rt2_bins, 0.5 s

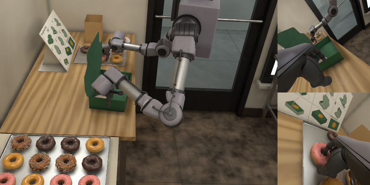R 590 -380 866, 6 -3 -100, 91 -41 7, 17, tips 15 24 124, 22 67 126, 5 44 69, -11 40 61, -27 38 56. L 360 261 1004, 3 -17 -98, -16 97 -17, 30, tips 15 -16 124, 23 -77 126, 5 -44 74, -11 -40 66, -27 -37 60. Base. Camera 6 1462 1922, 14 -81 -57, -98 -21 5

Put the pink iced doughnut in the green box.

0 98 125 177 128 128 128 250 128 128 128 128 128 128 128 128 128 128 129 128 128 129 127 128 128 128 128 128 128 177 128 128 128 128 128 128 128 128 128 128 128 128 128 128 128 128 128 128
